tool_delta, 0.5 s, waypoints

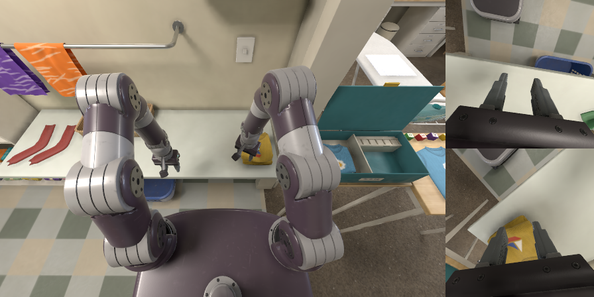R 104 718 420, 1 100 8, -89 -3 45, 45. L -225 722 357, 0 100 1, -100 0 1, 43. Base. Head 0 57. Camera 876, 0 84 54, 100 0 0

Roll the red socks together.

R524500498499501486500 L500500500
